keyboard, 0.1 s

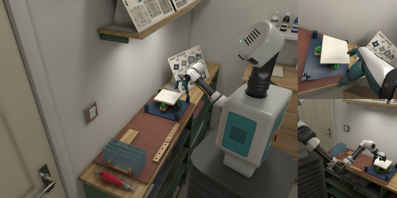R 212 798 1347, 0 100 1, -55 -1 84, 96, tips 15 -12 123, 24 106 124, 7 106 125, -10 40 66, -21 39 60. Base. Camera 970, -1 54 84, 100 1 0

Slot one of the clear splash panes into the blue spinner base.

> d2 s10
